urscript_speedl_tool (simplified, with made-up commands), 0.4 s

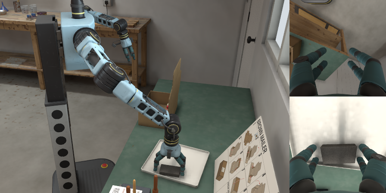R 114 834 953, 0 100 0, 97 0 -23, 99, tips 18 -57 131, 19 57 131, -19 58 131, -19 -58 131. L -91 636 1805, 26 96 5, -25 2 97, 52, tips 19 34 131, 19 -34 131, -19 -34 131, -19 34 131. Base. Camera 1619, 0 46 89, 100 -1 0

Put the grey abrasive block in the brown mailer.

right: speedl(in_tool([0.000, 0.000, 0.000, 0.00, 0.00, 0.00]), a=5)
right: rq_move(60)
right: set_thumb([0.000, 0.022, 0.000])
right: set_index([0.000, -0.018, 0.000])
right: set_middle([0.000, -0.017, 0.000])
right: set_ring([0.000, 0.018, 0.000])
left: speedl(in_tool([0.000, 0.000, 0.000, 0.00, 0.00, 0.00]), a=5)
left: rq_move(135)
left: set_thumb([0.000, 0.000, 0.000])
left: set_index([0.000, 0.000, 0.000])
left: set_middle([0.000, 0.000, 0.000])
left: set_ring([0.000, 0.000, 0.000])
set_base([0.000, 0.000, 0.000])
